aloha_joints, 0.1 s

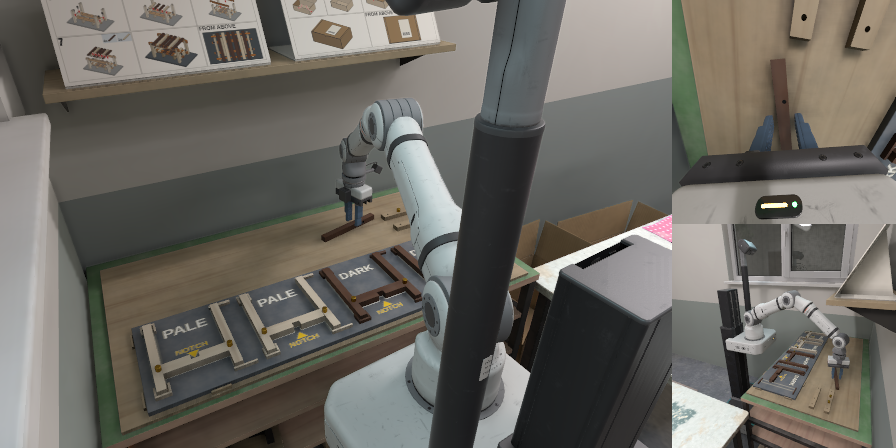R joints 18 59 66 0 55 -118, 714 -214 38, 0 0 -100, -99 -17 0, 30. Torso joints 498. Base. Camera -311 446 751, 74 -43 -51, -51 -86 -1
[0.317, 1.029, 1.151, 0.004, 0.960, -2.062, 0.27, 0.498, 0.000, 0.000, 0.000]

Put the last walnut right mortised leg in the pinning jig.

[0.317, 1.046, 1.151, 0.004, 0.942, -2.061, 0.00, 0.498, 0.000, 0.000, 0.000]
